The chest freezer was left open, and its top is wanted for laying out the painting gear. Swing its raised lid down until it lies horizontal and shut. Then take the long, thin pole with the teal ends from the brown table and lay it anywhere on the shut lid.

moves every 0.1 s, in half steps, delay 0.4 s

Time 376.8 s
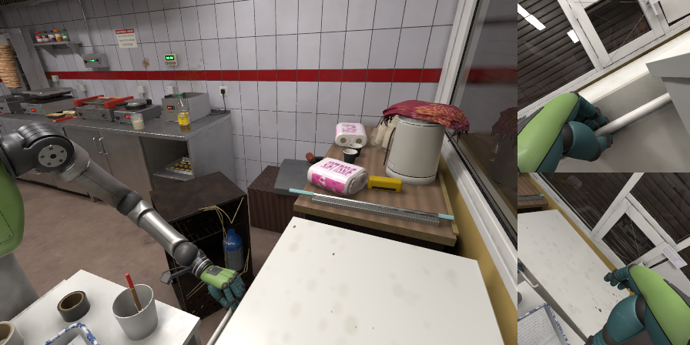C526 R408496304500600499599500483096t515488623i521606624m504606625r487607622l472604602e329497266 L478662372545577455429561535000t515459623i522444626m503453623r488451621l476442610e377625458

Lt500515501i499484498m500480500r499477500l498489499
Lt500509501i499492500m502484501r500488500
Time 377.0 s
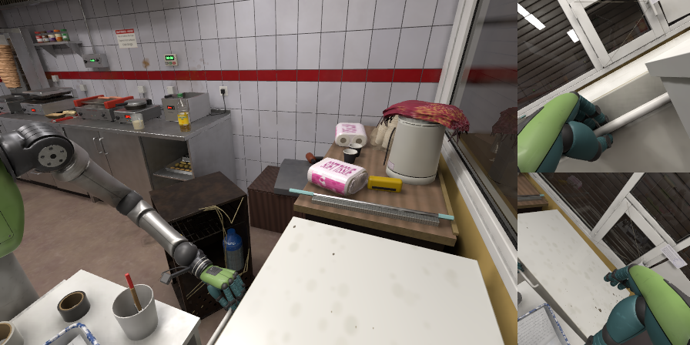C526 R408496304500600499599500483096t515488623i521606624m504606625r487607622l472604602e329497266 L478662373545577455429561535000t515460623i522442626m503451623r488449621l476440610e377625458

Li499499500m501483502r500491501
Lm502484503r500492501
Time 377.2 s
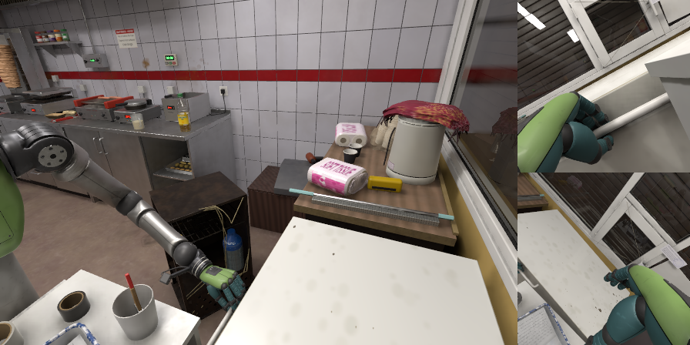C526 R408496304500600499599500483096t515488623i521606624m504606625r487607622l472604602e329497266 L478662373545577455429561535013t515468623i522436625m502443623r488441621l474432610e377625458

L504488499i500502500m502483504r500492501l499500500
L498474505m502483504r500492501
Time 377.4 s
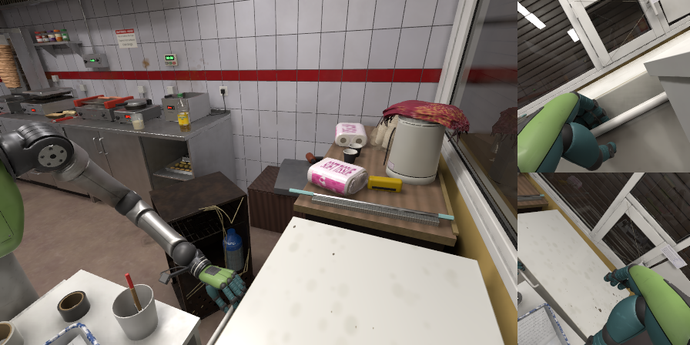C526 R408495305500600499599500483096t515488623i521606624m504606625r487607622l472604602e329497266 L477663373544577455429561535029t515476624i521427624m503437622r488433620l473427610e375625458

L490462514m501484504
L481452524r499499501
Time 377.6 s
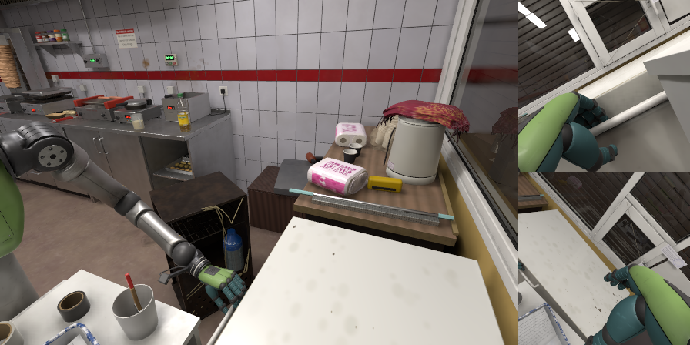C526 R408495305500600499599500483096t515488623i521606624m504606625r487607622l472604602e329497266 L477663373545577455429561534030t515477624i521429625m504436622r488432621l474427609e375626458

L474442536500496500500r500503500
L473434550501488502500m498507500r500504500
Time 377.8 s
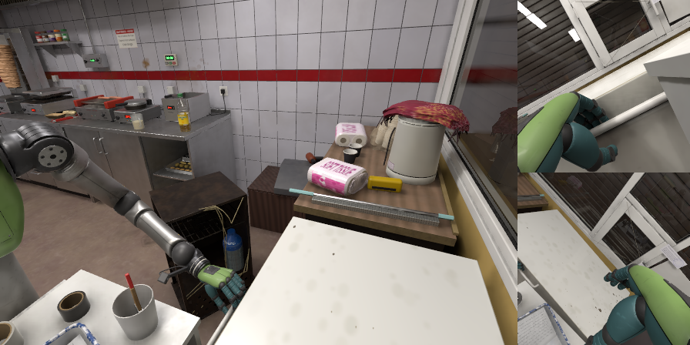C526 R408496304500600499599500483096t515488623i521606624m504606625r487607622l472604602e329497266 L476661374545577455429562534032t515477624i521429625m505430624r488427621l473427609e374625459

L481430562499478503500m498511499e455478535
L495430572499468503500r500502500
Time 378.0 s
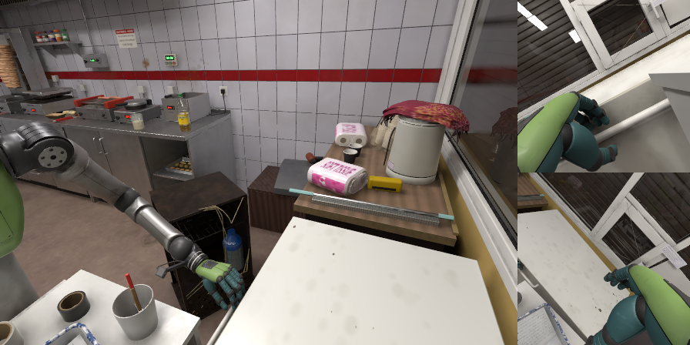C526 R408496304500600499599500483096t515488623i521606624m504606625r487607622l472604602e329497266 L474655376545577455429562534038t515477624i521430625m506419626r488425622l473427609e373622464

L508436580499464503500m500505499
L521442586499464504500
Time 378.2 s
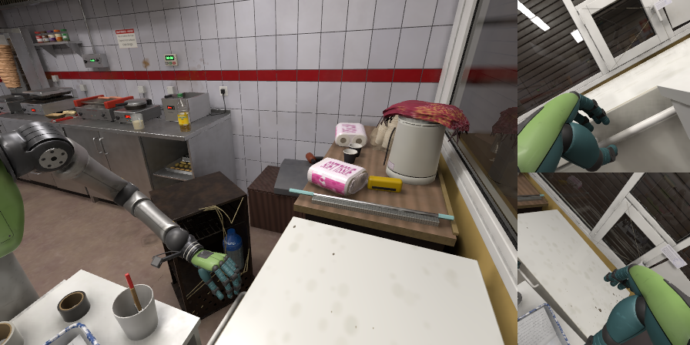C526 R408496304500600499599500483096t515488623i521606624m504606625r487607622l472604602e329497266 L471648382547577457428561532037t515477624i521430625m505419627r488427622l473427609e369619468

L530450587499464504500m500501500
L539454588501462502500
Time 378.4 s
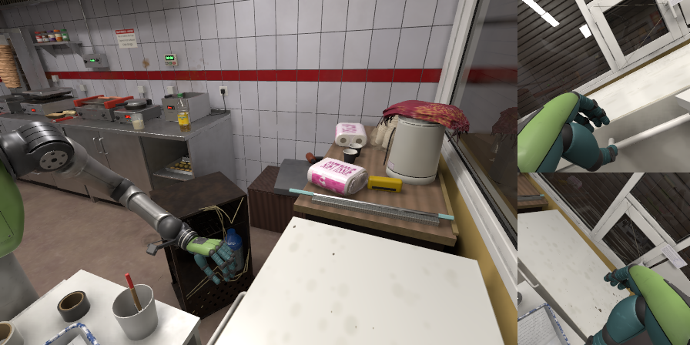C526 R408496305500600499599500483096t515488623i521606624m504606625r487607622l472604602e329497266 L470640390550577462424561523033t515477624i521430625m504427626r488428622l473427609e364617471

L543460589501462502500e508506493
L547466585499464503500e521504495
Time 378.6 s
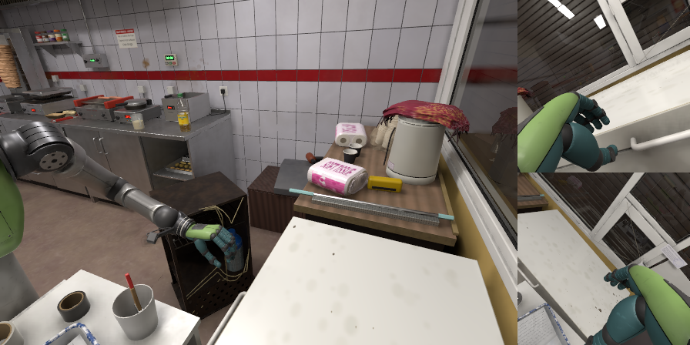C526 R408496304500600499599500483096t515488623i521606624m504606625r487607622l472604602e329497266 L472634399554578468420559512033t515477624i521430625m504429626r488429622l473427609e360617471

L551472586499464503500e530508490
L555476587499464503500e537512485
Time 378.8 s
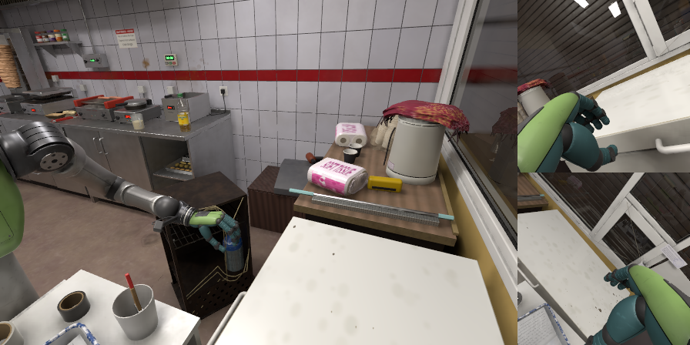C526 R408496304500600499599500483096t515488623i521606624m504606625r487607622l472604602e329497266 L476629410557579476419559500032t515477624i521430625m504429626r488429622l473427609e360617471

L558478588501462504500e545510482
L559482585501462504500e552508480
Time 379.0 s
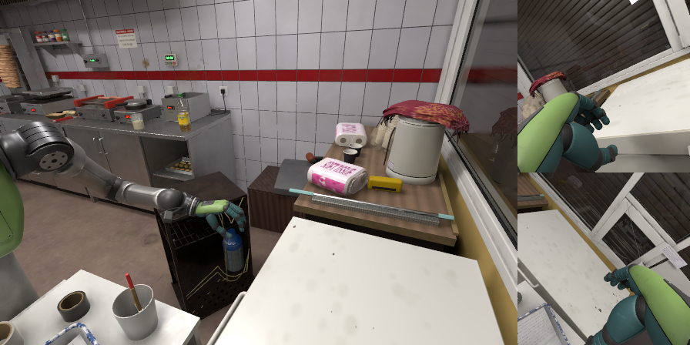C526 R408496304500600499599500483096t515488623i521606624m504606625r487607622l472604602e329497266 L481625419559579484419558489032t515477624i521430625m504429626r488429622l473427609e362617471

L561486585499464503500e556506478
L562488587499464503500e560502479
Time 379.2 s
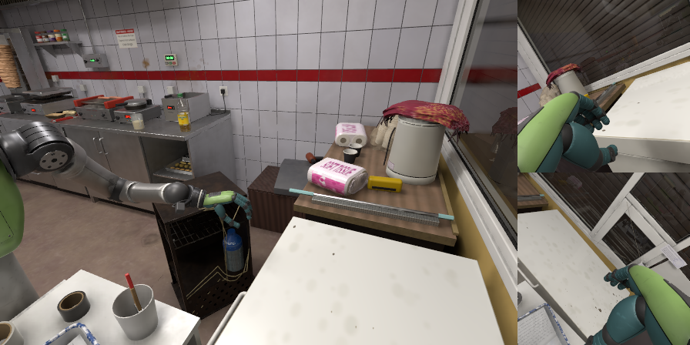C526 R408496304500600499599500483096t515488623i521606624m504606625r487607622l472604602e329497266 L487622429560580491421557477032t515477624i521430625m504429626r488429622l473427609e366618469

L563492584501464504500e566498477
L565494583501462504500e570494476
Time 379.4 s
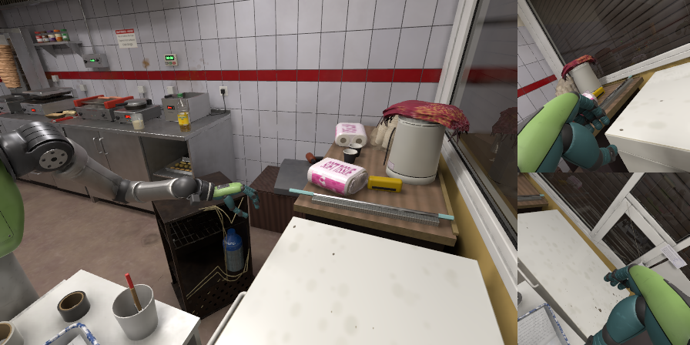C526 R408496304500600499599500483096t515488623i521606624m504606625r487607622l472604602e329497266 L493620439559581500424555466032t515477624i521430625m504429626r488429622l473427609e371619467

L565498583501462502500e574490475
L567500583501464502500e576484474
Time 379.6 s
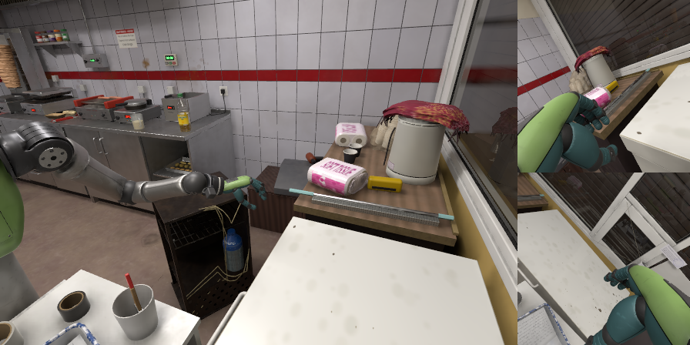C526 R408496304500600499599500483096t515488623i521606624m504606625r487607622l472604602e329497266 L500619449557582507429554455032t515477624i521430625m504429626r488429622l473427609e378619465

L568504580501464504500e579476473
L565508579501464504500e581470472
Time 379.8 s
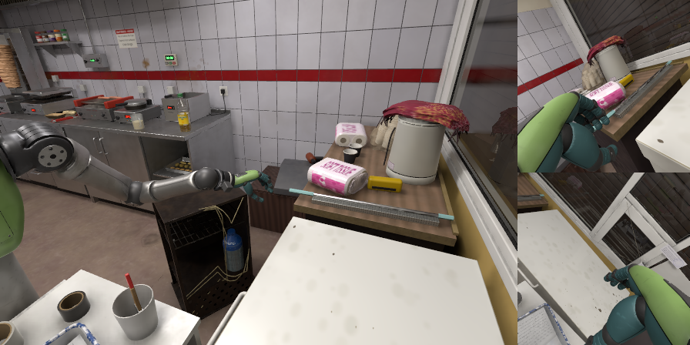C526 R408496304500600499599500483096t515488623i521606624m504606625r487607622l472604602e329497266 L507618459555583514435553446032t515477624i521430625m504429626r488429622l473427609e386619463

L561510572501468502500e577466471
L553510562501474502500e569464474
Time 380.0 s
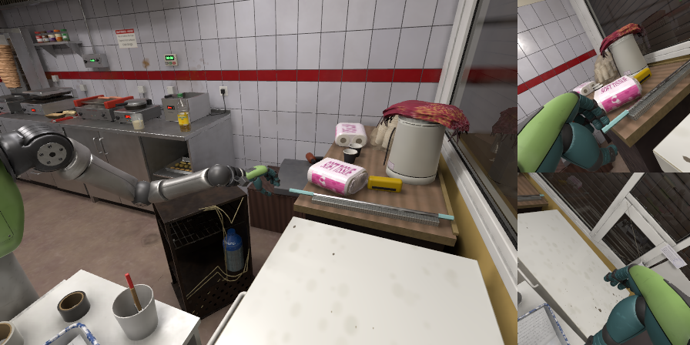C526 R408496304500600499599500483096t515488623i521606624m504606625r487607622l472604602e329497266 L514618469551583522442552437032t515477624i521430625m504429626r488429622l473427609e394617460

L542508549501478502500
L531506536501484502500
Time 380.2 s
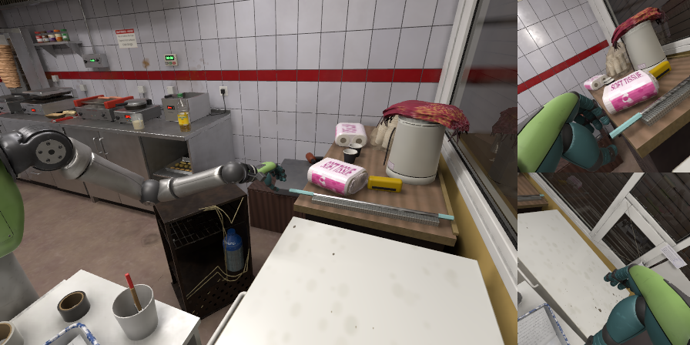C526 R408496304500600499599500483096t515488623i521606624m504606625r487607622l472604602e329497266 L521619478546584528451551429032t515477624i521430625m504429626r488429622l473427609e403614457

L520504523502490499500
hold
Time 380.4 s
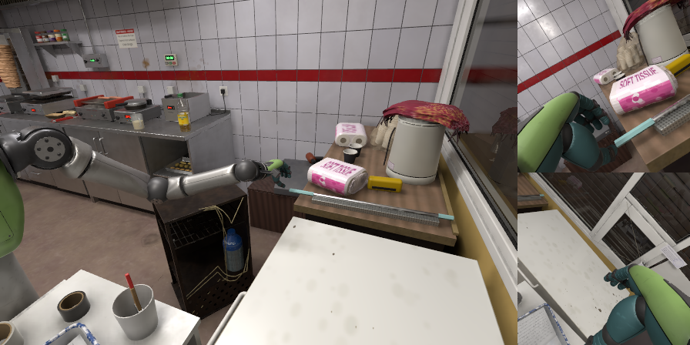C526 R408496304500600499599500483096t515488623i521606624m504606625r487607622l472604602e329497266 L526620486542585532458550424032t515477624i521430625m504429626r488429622l473427609e411610455

hold
L500500500500500500500
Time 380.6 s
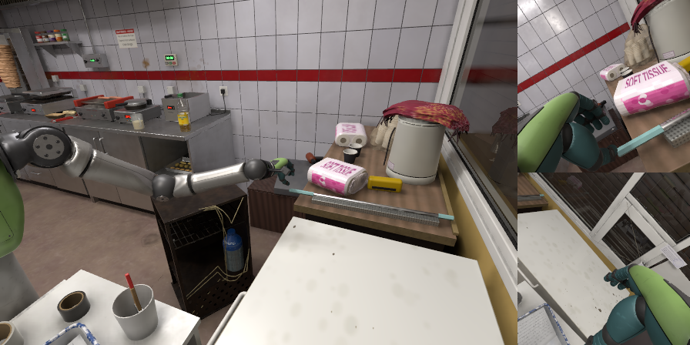C526 R408496304500600499599500483096t515488623i521606624m504606625r487607622l472604602e329497266 L530621490539585535463550421032t515477624i521430625m504429626r488429622l473427609e416607452

hold
hold
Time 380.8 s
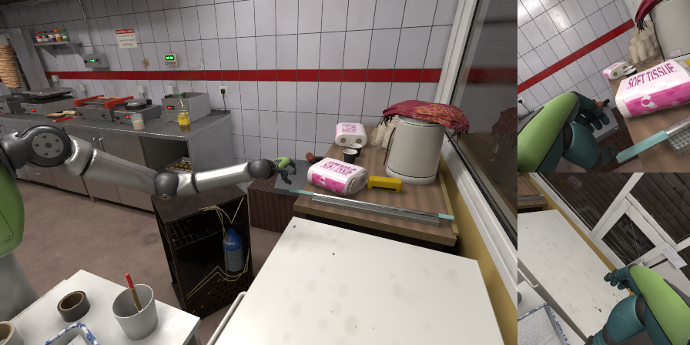C526 R408496304500600499599500483096t515488623i521606624m504606625r487607622l472604602e329497266 L531621491539585536465550421032t515477624i521430625m504429626r488429622l473427609e417606452

L503520497t500503500i500497501m500497500r500497500l500497500
L505540496500498500500
L506552500i500498500
L508552504500498500500
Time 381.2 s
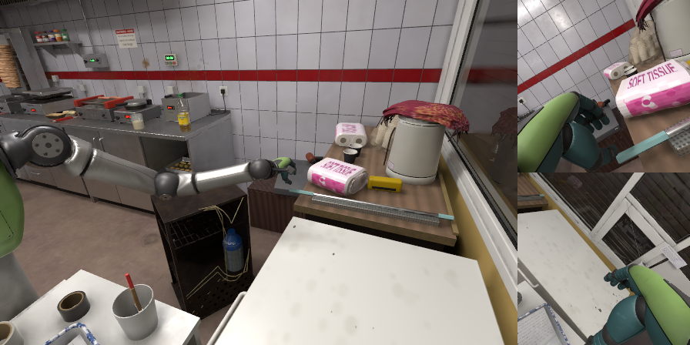C526 R408496304500600499599500483096t515488623i521606624m504606625r487607622l472604602e329497266 L531621491539585536465550421032t515477624i521430625m504429626r488429622l473427609e417606452

L508546506
L511536507
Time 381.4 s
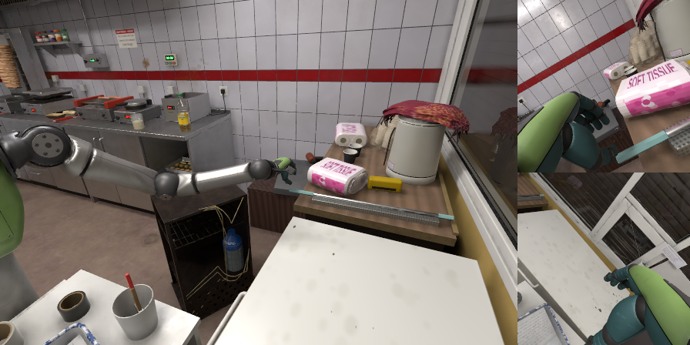C526 R408496304500600499599500483096t515488623i521606624m504606625r487607622l472604602e329497266 L531624491539585536465550421035t515478624i521428626m504428626r488428622l473426609e418606450

L510528509
L509522507
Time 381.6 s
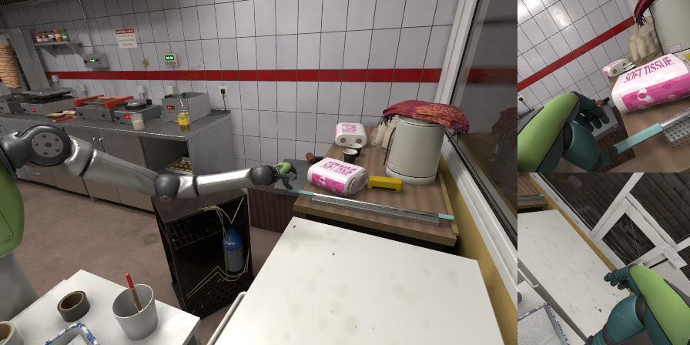C526 R408496304500600499599500483096t515488623i521606624m504606625r487607622l472604602e329497266 L532630491539585537466550421038t515479624i521427626m504427626r488426622l473424609e419607449

L506512504
hold
